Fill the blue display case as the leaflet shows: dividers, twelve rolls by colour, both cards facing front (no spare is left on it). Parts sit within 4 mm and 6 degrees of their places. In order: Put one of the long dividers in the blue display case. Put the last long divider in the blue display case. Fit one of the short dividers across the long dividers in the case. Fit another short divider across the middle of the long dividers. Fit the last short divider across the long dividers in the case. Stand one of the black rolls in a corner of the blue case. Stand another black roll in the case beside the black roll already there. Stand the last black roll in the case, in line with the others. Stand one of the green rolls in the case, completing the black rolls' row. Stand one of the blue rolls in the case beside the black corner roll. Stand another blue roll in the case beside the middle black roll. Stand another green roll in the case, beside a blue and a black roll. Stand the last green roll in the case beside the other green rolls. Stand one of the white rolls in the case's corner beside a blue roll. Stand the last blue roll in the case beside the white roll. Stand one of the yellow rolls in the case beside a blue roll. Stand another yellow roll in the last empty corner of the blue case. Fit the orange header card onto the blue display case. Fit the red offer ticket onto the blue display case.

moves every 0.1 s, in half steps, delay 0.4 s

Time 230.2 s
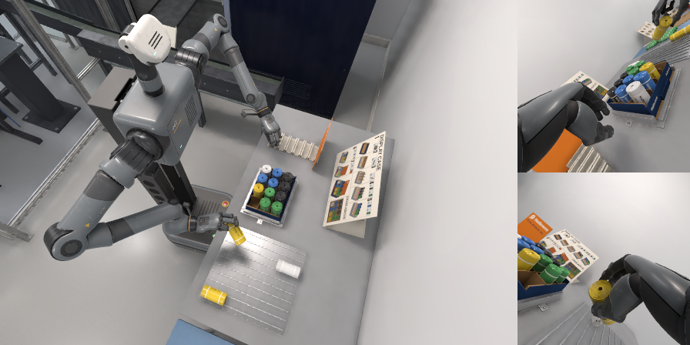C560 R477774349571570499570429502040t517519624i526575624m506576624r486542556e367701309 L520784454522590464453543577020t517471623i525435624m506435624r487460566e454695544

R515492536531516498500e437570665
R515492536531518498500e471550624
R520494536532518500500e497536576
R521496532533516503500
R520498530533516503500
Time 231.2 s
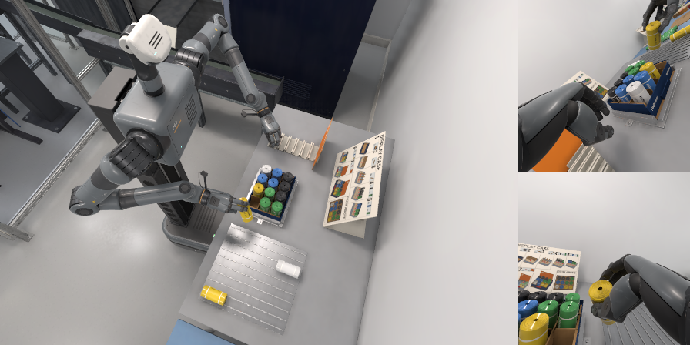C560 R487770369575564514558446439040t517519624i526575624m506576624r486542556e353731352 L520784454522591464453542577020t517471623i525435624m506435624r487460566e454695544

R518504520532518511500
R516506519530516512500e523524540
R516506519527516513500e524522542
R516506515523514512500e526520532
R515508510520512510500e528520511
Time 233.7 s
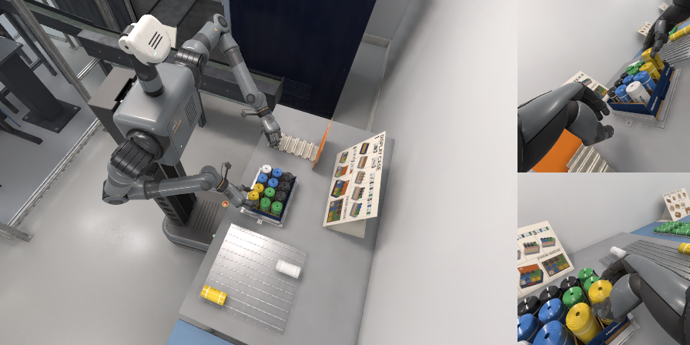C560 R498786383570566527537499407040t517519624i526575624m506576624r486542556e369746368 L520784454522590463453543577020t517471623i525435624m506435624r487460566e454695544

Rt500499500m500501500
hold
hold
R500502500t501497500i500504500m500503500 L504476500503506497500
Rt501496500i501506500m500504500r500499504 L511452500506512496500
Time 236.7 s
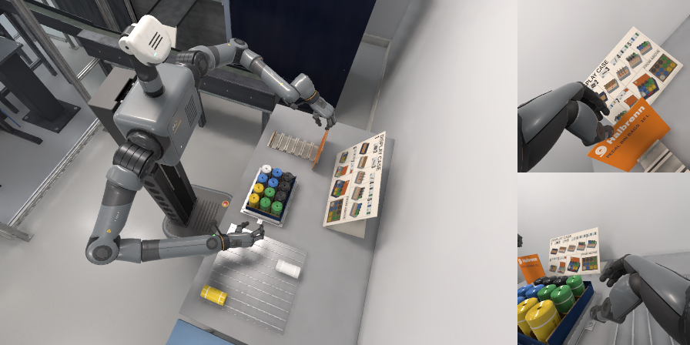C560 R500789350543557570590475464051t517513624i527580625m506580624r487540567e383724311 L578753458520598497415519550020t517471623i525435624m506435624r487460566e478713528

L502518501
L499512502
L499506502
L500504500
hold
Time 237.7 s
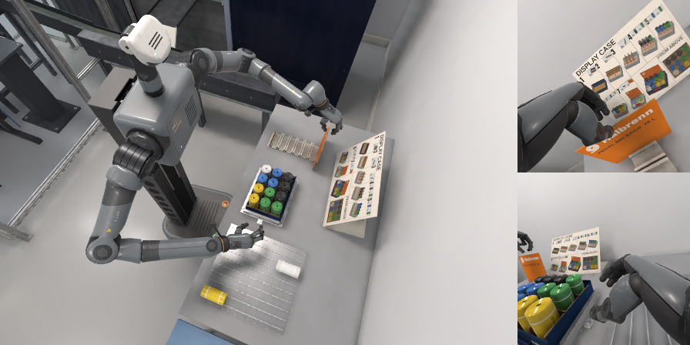C560 R499790349543557570590475465051t517513624i527580625m506580624r487540567e383724311 L585761457506600497407507535020t517471623i525435624m506435624r487460566e486717519

L502532501t500498500m500503500
L500524500t500496500i500503500m500505500
L500518500t500496500m500505500
L500510500t500496500m500505500
L500504500t500497500i500503500m500505500
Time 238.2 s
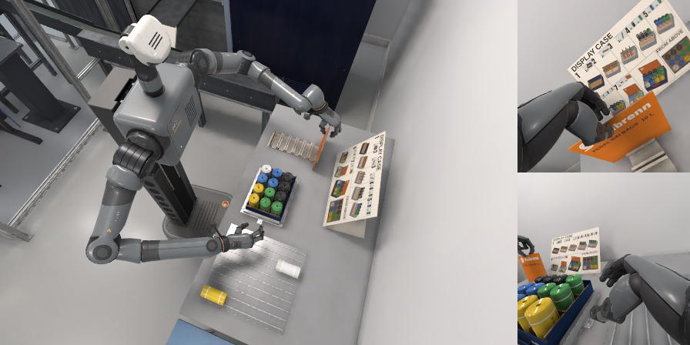C560 R499790349543557570590475465051t517513624i527580625m506580624r487540567e383724311 L585768458506600498407506535020t517471623i525435624m506435624r487460566e485720518

Lt500497500m500505500
Lt500497501i500503501m500505500
Lt500501500i500503500m500505500
Li500504500
Li500505500
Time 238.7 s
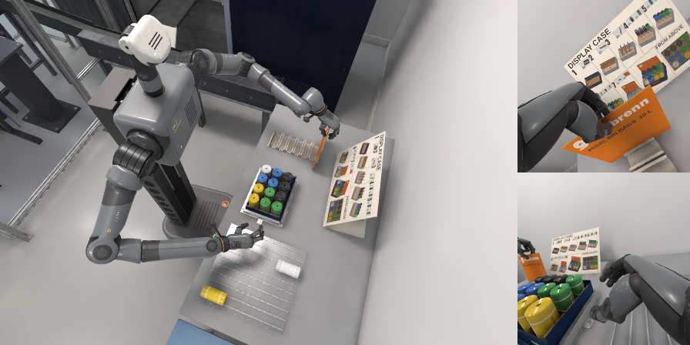C560 R499790349543557570590475465051t517513624i527580625m506580624r487540567e383724311 L586772458506600498407507535009t517466623i525439624m506443625r487460566e485721517

hold
Li500505500
L500492500t500493499i500503499m500503499
L498482499t502481494i499508496m500509495r500500498
L500468500t504470487i499513493m500515491r500500497
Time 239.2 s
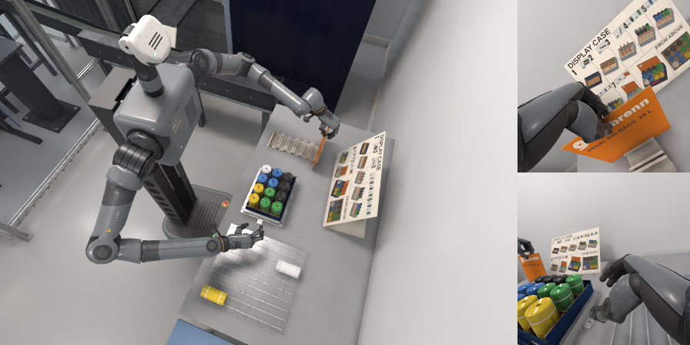C560 R499790349543557570590475465051t517513624i527580625m506580624r487540567e383724311 L586772458506600497407507535004t517467623i524444625m506448625r487460566e485721517

L498460499t504470485i499513493m500517489
L496454494t504471486i499513494m500517490r500500497
L491454485r500500497
L485456472
L477460460503502499500i499515493r500500497
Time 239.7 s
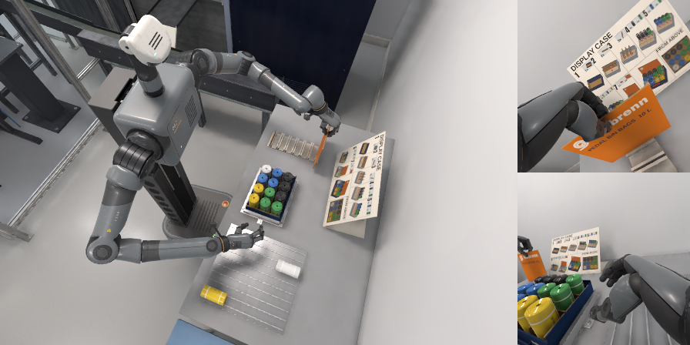C560 R499790349543557570590475465051t517513624i527580625m506580624r487540567e383724311 L585767458506600497407507535000t517462623i524448623m506450624r487459564e485720518

L469464449e509494495
L464466440501500498500e508498490
L459468431r500499498e511506483
L454472423501500498500e514510476
L451476418
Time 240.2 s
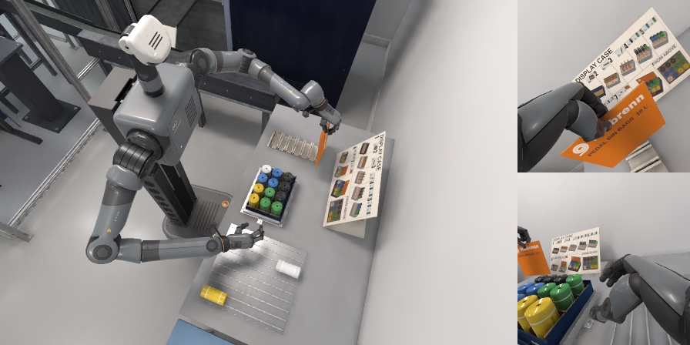C560 R499790349543557570590475465051t517513624i527580625m506580624r487540567e383724311 L581755450507600498407507536000t517462622i524448624m506450624r487459560e486717519

L451478413501500498500r500499498
L450482411
L448484410
L447488412499500497500
L449492412
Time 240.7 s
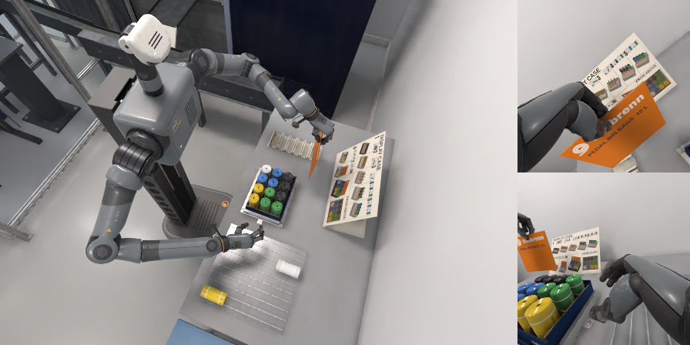C560 R499790349543557570590475465051t517513624i527580625m506580624r487540567e383724311 L569747430509600499407509536000t517462622i524448624m506450624r487458558e490719513

L452494416501502498500
L454498421e519504443
L458502429501500498500e516504446
L464504436e510506448
L471506445e507506455
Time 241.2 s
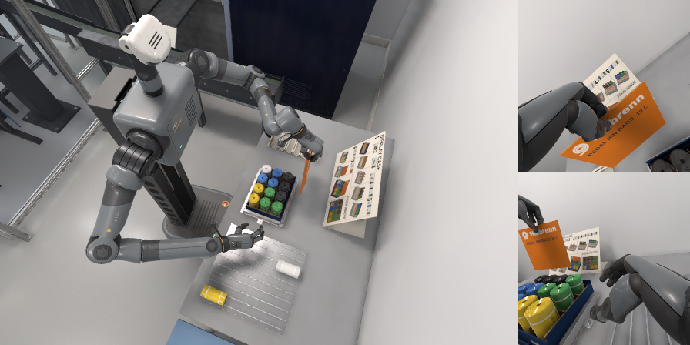C560 R499790349543557570590475465051t517513624i527580625m506580624r487540567e383724311 L555744406511599498407511536000t517462622i524448624m506450624r486458556e495724499

L476508458499500497500
L486514477
L496518494
L499516502
L501508503
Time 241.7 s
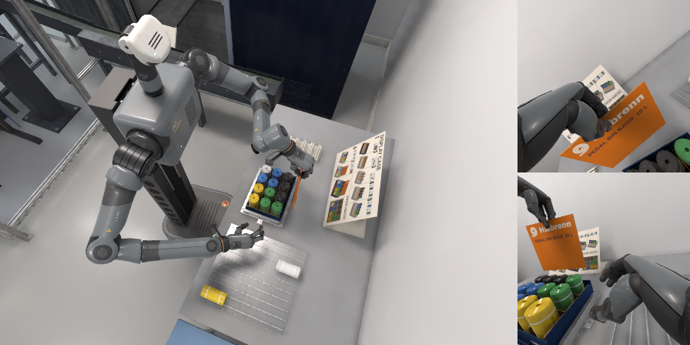C560 R499790349543557570590475465051t517513624i527580625m506580624r487540567e383724311 L546744388512599499407512536000t517462622i524448624m506450624r486458556e499725484

L500504500
hold
hold
L500498500
hold
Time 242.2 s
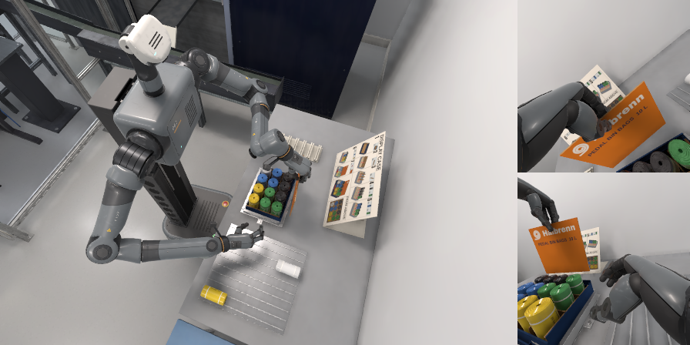C560 R499790349543557570590475465051t517513624i527580625m506580624r487540567e383724311 L544748386513599499407513536000t517462622i524448624m506450624r486458556e498727482

hold
L482510508500514500500
L466522514500528500500
L471518514500520500500
L481508510
L490508504
L496512498
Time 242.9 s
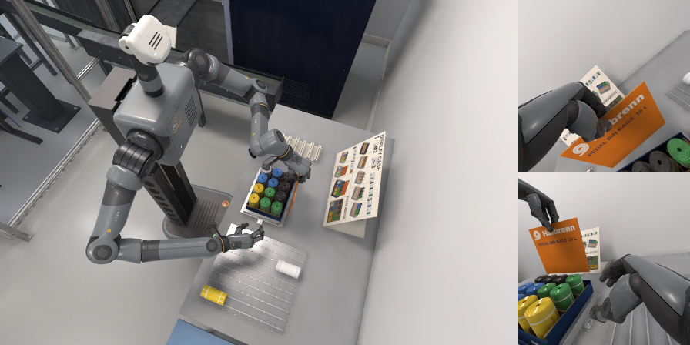C560 R499790349543557570590475465051t517513624i527580625m506580624r487540567e383724311 L543749386513599498409513540000t517462622i524448624m506450624r486458556e498728484

L501514498
L503514499
L504510500
L507506499
L505506498
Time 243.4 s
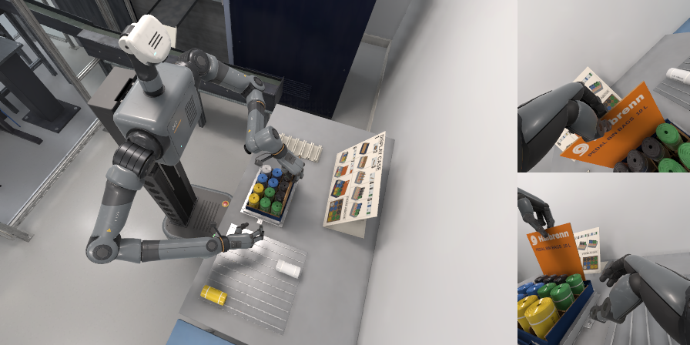C560 R499790349543557570590475465051t517513624i527580625m506580624r487540567e383724311 L538752388513599497413513548000t517462622i524448624m506450624r486458556e495729489

L501508498
L498506495
L498504495
L499508497
L499514502497500501500
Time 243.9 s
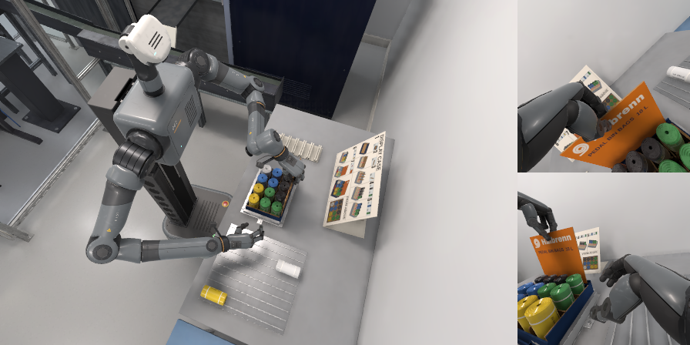C560 R499790349543557570590475465051t517513624i527580625m506580624r487540567e383724311 L539755388513599497413513547000t517462622i524448624m506450624r486458556e495730489

L501516509495500502500
L503514514495500502500
L502508512
L500504504
Le503494503
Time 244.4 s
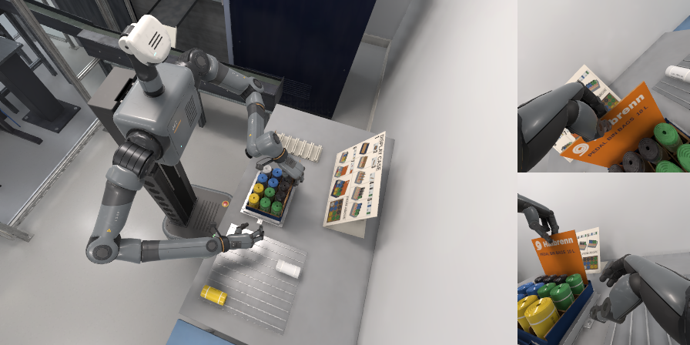C560 R499790349543557570590475465051t517513624i527580625m506580624r487540567e383724311 L539758387512599496413513547000t517462622i524448624m506450624r486458556e494731489

hold
hold
L497512501
L497522503
L499530502
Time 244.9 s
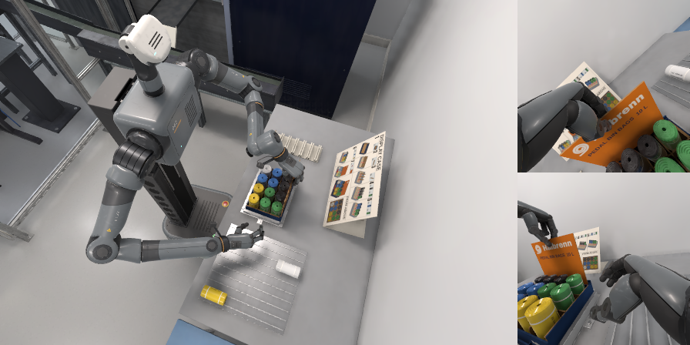C560 R499790349543557570590475465051t517513624i527580625m506580624r487540567e383724311 L539760389511599494413513547000t517462622i524448624m506450624r486458556e492731491

L502534501
L500530500
L500522500t502479491i499512495m500512493
L500514500t501493498i500504499m500504498
L499510502t500501500i500499500m500499500
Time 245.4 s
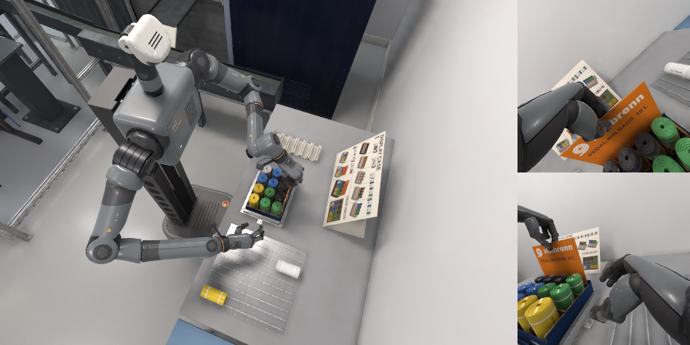C560 R499790349543557570590475465051t517513624i527580625m506580624r487540567e383724311 L539764389511599494413513547000t517462622i524448624m506450624r486458556e491732492

Lt500501500i500499500m500499500
Lt500501500i500498500m500498500
Lt500501500i500498500m500498500
Lt500505500i501494500m500493500r500501502
Lt500512500i501488500m500485500r500501505
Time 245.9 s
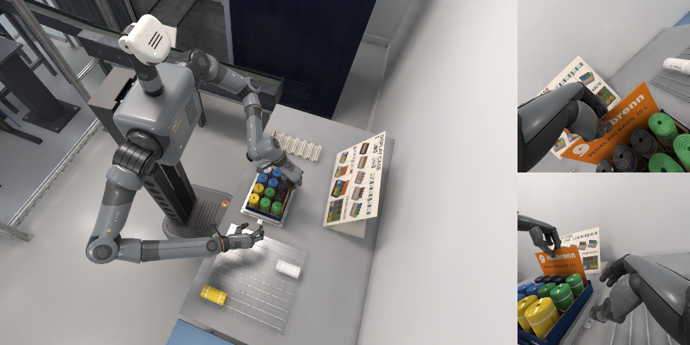C560 R499790349543557570590475465051t517513624i527580625m506580624r487540567e383724311 L539770389511599494413513547000t517464623i524447624m506450625r486458556e490734492

Lt500512500i501487500m500484500r500500506
Lt500507500r500501506
Li500495500r500501505
Lr500501504
L500502500
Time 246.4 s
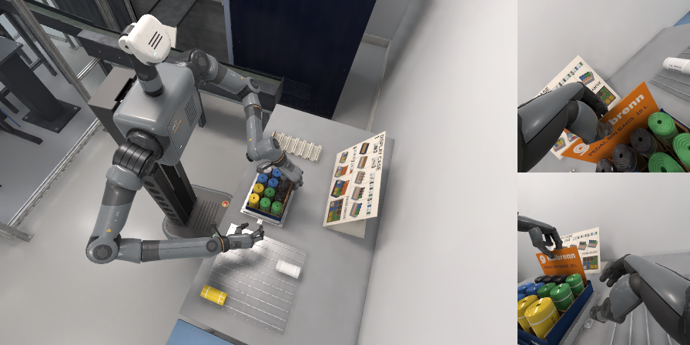C560 R499790349543557570590475465051t517513624i527580625m506580624r487540567e383724311 L539770389511599494413513547012t517469623i525440624m506441625r487459558e490734492

hold
L500498500r500500501
L500490500
L500470500
L499452502t500504501i500496501m500496500
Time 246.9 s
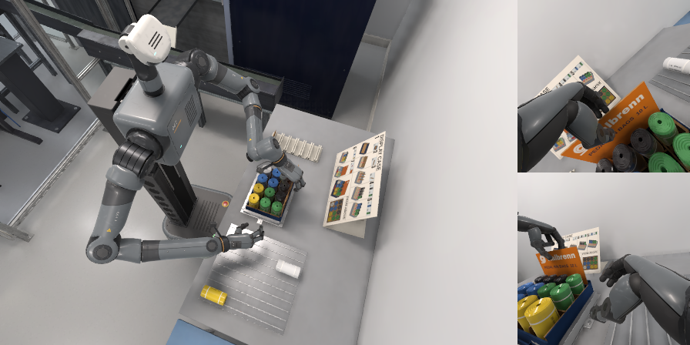C560 R499790349543557570590475465051t517513624i527580625m506580624r487540567e383724311 L539770389511599494413513547030t517477623i526430624m506430625r487460566e490734492

L498456516501504498500t500509501i501490501m500491500e510482519
L496470535502508494500t500514500i501486500m500486500e501482539
L492482551505516487500t500517500i502483500m500483500e491480559
L488488560508524481500t500518500i502483500m500482500
L488494566509526478500t500516500i502483500m500482500
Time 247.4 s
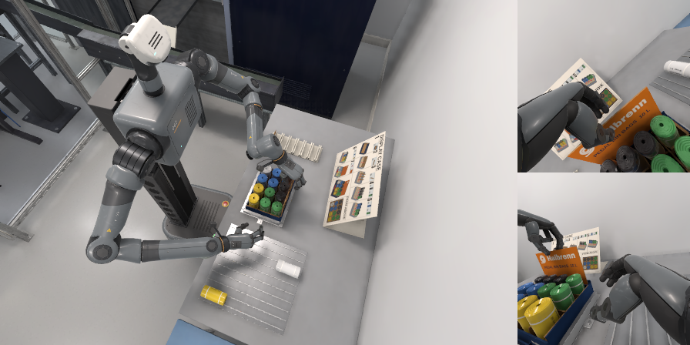C560 R499790349543557570590475465051t517513624i527580625m506580624r487540567e383724311 L539764389512599494413513547031t517477623i526430624m506429625r487460567e491733492

L485500574511526479500t500518498i501487499m500483500
L483506579511528479500t500512498i501492499
L483508584511528479500i501494498
L483514590511528479500i500496499e442434589
L482518592511528479500e436428582
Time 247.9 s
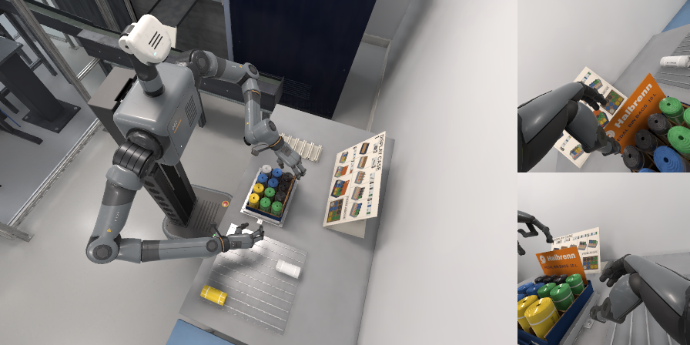C560 R499790349543557570590475465051t517513624i527580625m506580624r487540567e383724311 L537759403524597496424521562080t517501624i528404625m506405625r487460567e487726509

L481522594509526478500e428430570
L481526594509526478500
L482530592511528479500
L483532588511528479500
L482538586508526480500
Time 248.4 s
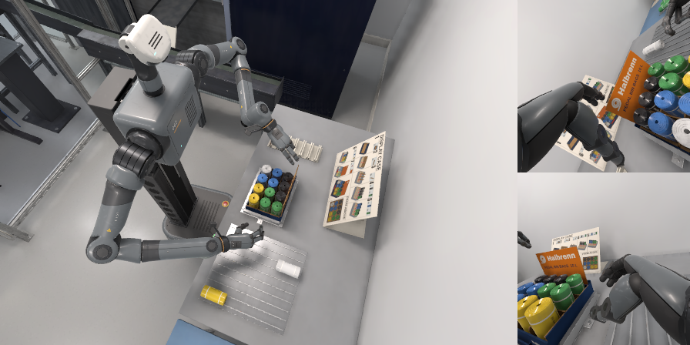C560 R499790349543557570590475465051t517513624i527580625m506580624r487540567e383724311 L533761427543590497449528581096t517513622i529393623m506394625r487460567e472711533

L482542586508526480500
L485544589511524479500
L488546588511524479500
L489548580511524479500
L490550572511524479500
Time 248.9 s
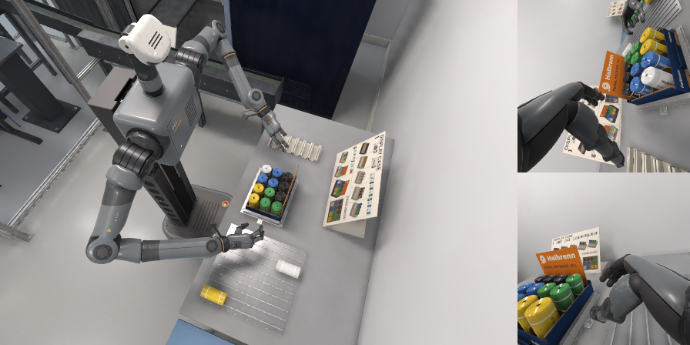C560 R499790349543557570590475465051t517513624i527580625m506580624r487540567e383724311 L528769450560579490478528594096t517513622i529394623m506393625r487460567e447704544

L495552561509524478500
L497552550509526478500
L498552538509522482500
L499550528508516486500
L500540515504510491500
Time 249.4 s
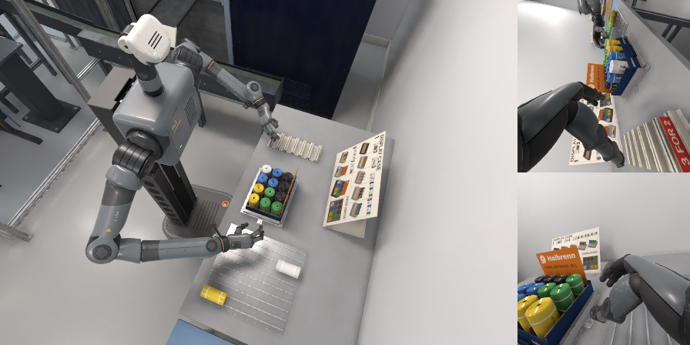C560 R499790349543557570590475465051t517513624i527580625m506580624r487540567e383724311 L524781472572567481508519598096t517513622i529394623m506393625r487460567e419721535

L498528504
L500518500
L500510500
L500504500
hold
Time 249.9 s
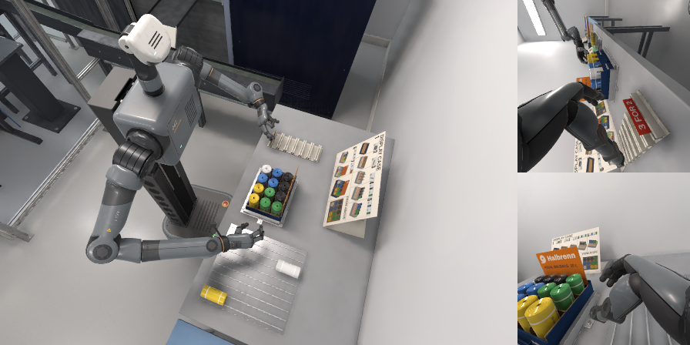C560 R499790349543557570590475465051t517513624i527580625m506580624r487540567e383724311 L523794481577556471529510595096t517513622i529394623m506393625r487460567e419729530

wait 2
Lm500510501
Li500501500m500536492
Lm500555469
Lm500549456
Lm500526464
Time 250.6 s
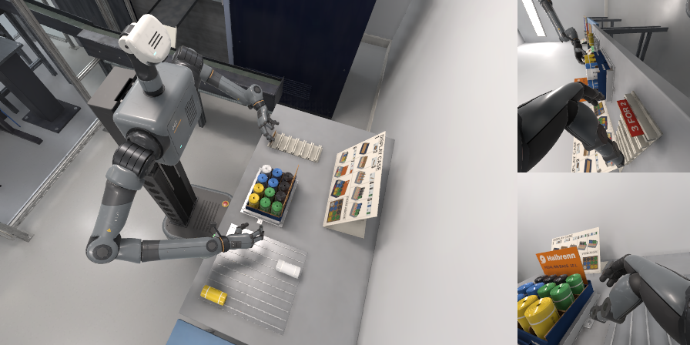C560 R499790349543557570590475465051t517513624i527580625m506580624r487540567e383724311 L523796481577557471529510595096t517513622i529394623m506393625r487460567e419731529

hold
Lm500502493
Lm500501494
L500506500t500496501i499505501m500500495
L496518498i499505502
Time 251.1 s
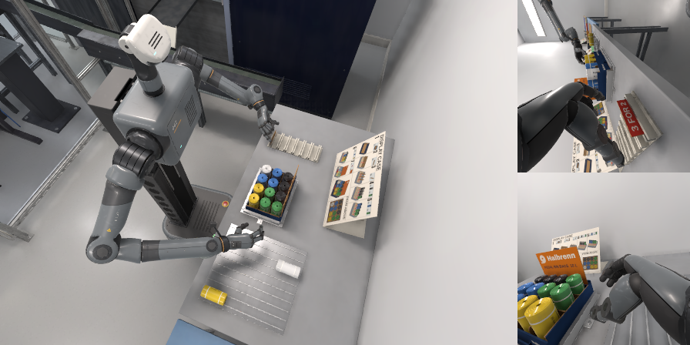C560 R499790349543557570590475465051t517513624i527580625m506580624r487540567e383724311 L523796481577557471529510595072t517513622i529395623m506454585r487460567e419731529

L496528498i500505501
L498532499t500497501
L500528500t500496501i500501500
L500522500i500501500
L500516500t500495500i500505500
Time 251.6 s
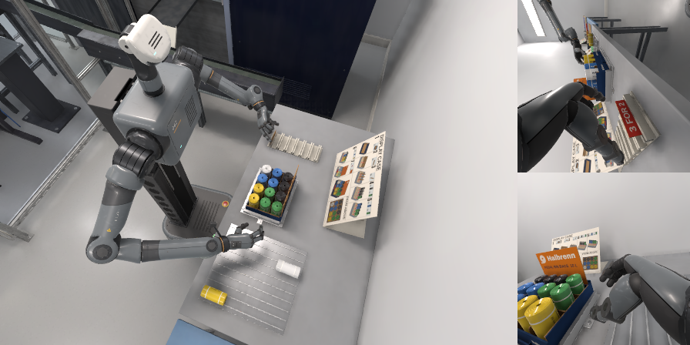C560 R499790349543557570590475465051t517513624i527580625m506580624r487540567e383724311 L523798481577557471529510595066t517510623i529398624m506456575r487460567e419731528

L498508499t500496500i499509500
L498504499t500496500i500505500
Lt500496500i500505500
Lt500496500
Lt499500500i500502500
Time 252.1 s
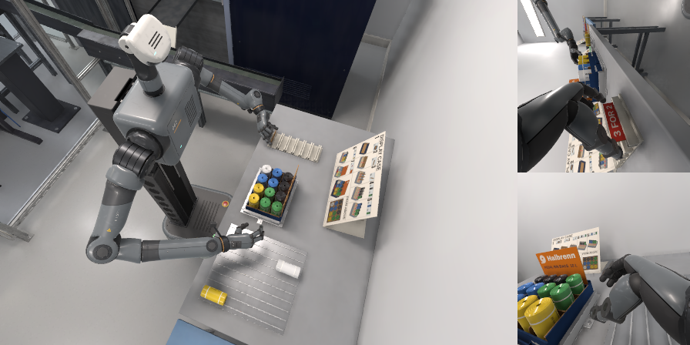C560 R499790349543557570590475465051t517513624i527580625m506580624r487540567e383724311 L523805481577556471529510595059t517505624i528403625m506456575r487460567e421735525

Lt500496501i500505501m500500498r500500498
Lt500494501i499507501m500500497r500500497
Lt501492501m500500497
Lm500500497r500500497
Lm500500497r500500497
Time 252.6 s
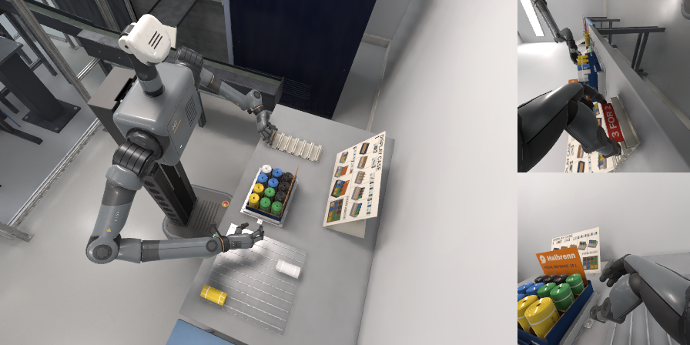C560 R499790349543557570590475465051t517513624i527580625m506580624r487540567e383724311 L523805480577557471529510595052t517501624i528409625m506456575r487460567e421735525

L500498500m500500497
L500492500m500500497r500500497
L500486500
L500478500m500500497r500499498
L500472500
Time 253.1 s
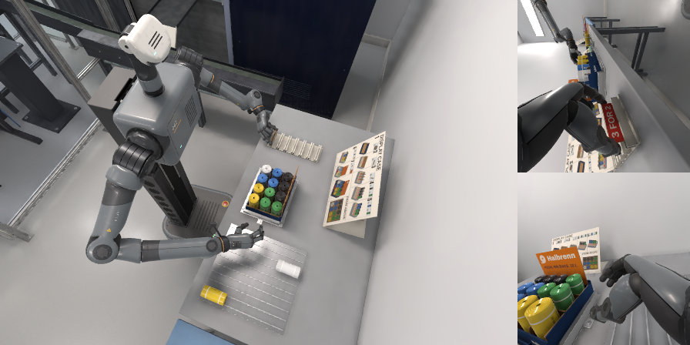C560 R499790349543557570590475465051t517513624i527580625m506580624r487540567e383724311 L523805480577557471529510595051t517500624i528410625m506456570r487460562e421735525

L500470500
L495472496r500499499
L483476482499500497500
L470482468498500495500
L463484453497500492500
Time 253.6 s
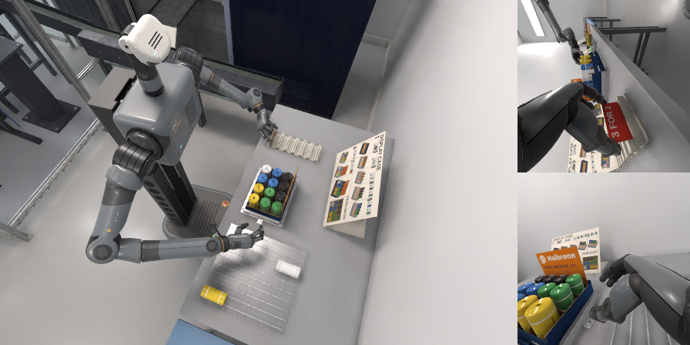C560 R499790349543557570590475465051t517513624i527580625m506580624r487540567e383724311 L523801480577557471529510595051t517500624i528410625m506456566r487459559e420733527

L460488438495500491500
L457492426496500490500
L455496419496500490500
L454498412496502490500e454518453
L454498406496502490500
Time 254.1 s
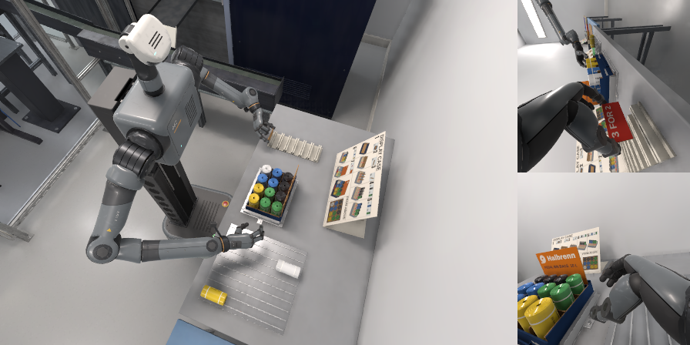C560 R499790349543557570590475465051t517513624i527580625m506580624r487540567e383724311 L517795474579554471529510595051t517500624i528410625m506456566r487458558e413730527

L456500402496500490500
L458502401496500490500
L460504402496500490500
L463504405496500490500
L467506407496502490500
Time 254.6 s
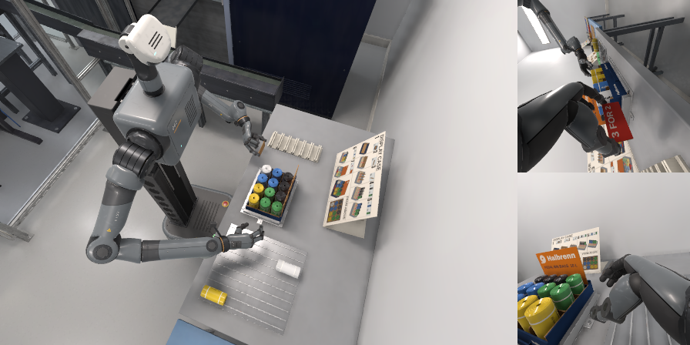C560 R499790349543557570590475465051t517513624i527580625m506580624r487540567e383724311 L505793451584544468530511595051t517500624i528410625m506456566r487458558e401734515

L473506413495502491500
L480506423497502492500e496514457
L486508434497500492500e506514474
L496506446497500492500e514514482
L501508461498500495500e514514486
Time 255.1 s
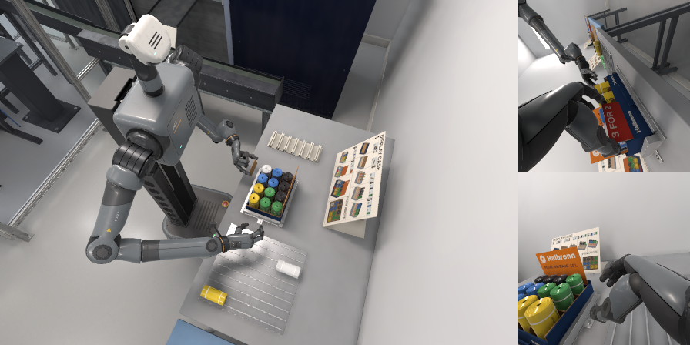C560 R499790349543557570590475465051t517513624i527580625m506580624r487540567e383724311 L496793424588534467531511594051t517500624i528410625m506456566r487458558e392739498

L501514481e511510494
L500516496e510506502
L499512502e509504506
L499508502e506502507
hold
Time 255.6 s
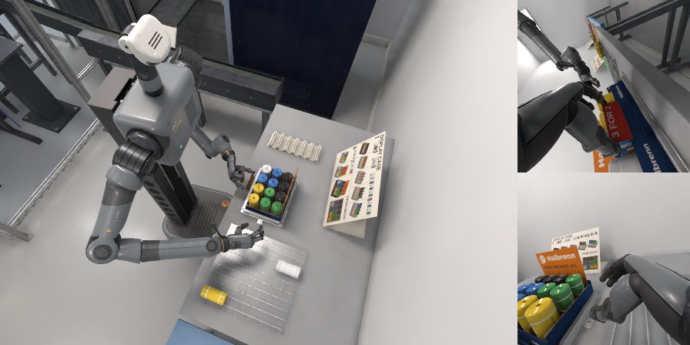C560 R499790349543557570590475465051t517513624i527580625m506580624r487540567e383724311 L493794407590526466532512594051t517500624i528410625m506456566r487458558e394743489

hold
L510502496499498497500
L516504492497498492500
L513506495
L505506498
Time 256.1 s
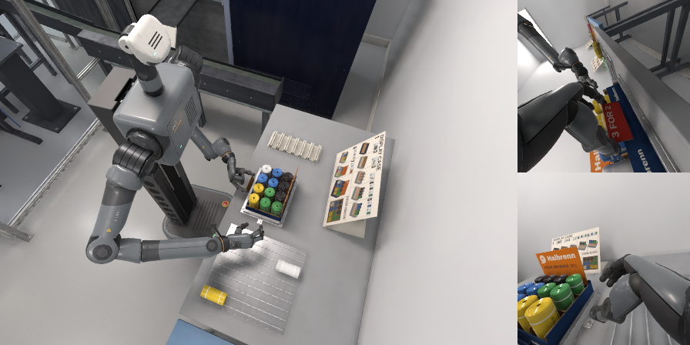C560 R499790349543557570590475465051t517513624i527580625m506580624r487540567e383724311 L493797407590526466532512594051t517500624i528410625m506456566r487458558e395744490

L500504500
hold
hold
hold
hold
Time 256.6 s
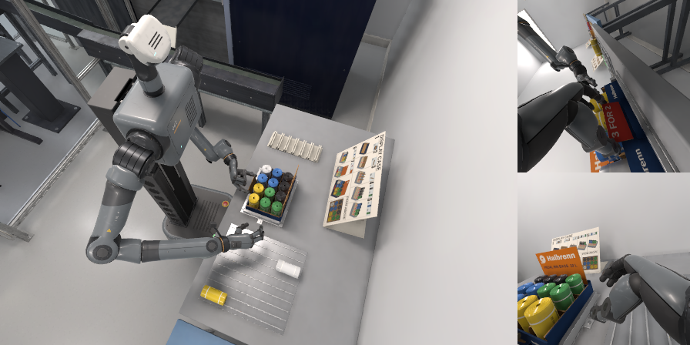C560 R499790349543557570590475465051t517513624i527580625m506580624r487540567e383724311 L496798405592523467531512594051t517500624i528410625m506456566r487458558e397745487

Lt502494501
L500500500
hold
hold
L503500497500498500500
L508502497
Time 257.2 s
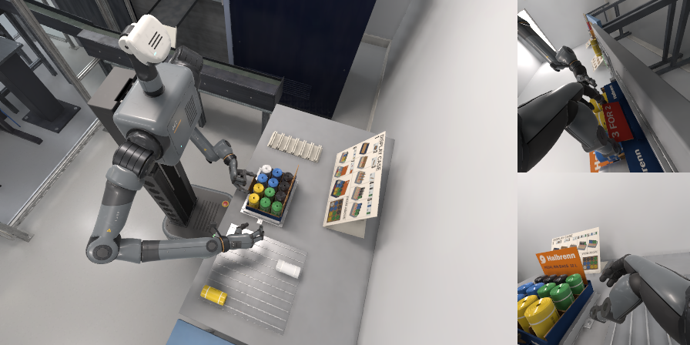C560 R499790349543557570590475465051t517513624i527580625m506580624r487540567e383724311 L495798405592523467531512594051t517500624i528410625m506456566r487458558e397745487

L505506498
L502508501
L499508502
L500506500499500502500
L503502499503500510500
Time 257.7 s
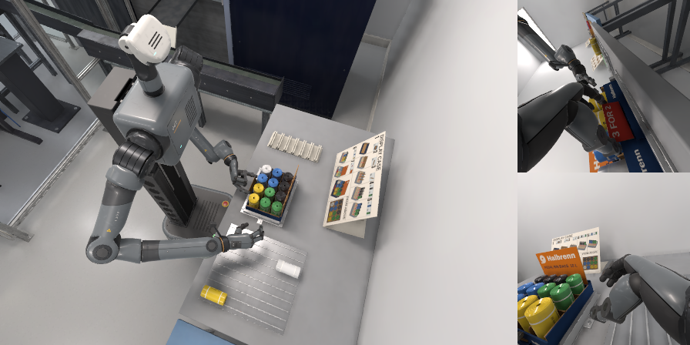C560 R499790349543557570590475465051t517513624i527580625m506580624r487540567e383724311 L496799405592523467530512594051t518500624i528410625m506456566r487458558e397746486

L505500498506500517500
L504498500505500513500
hold
hold
hold
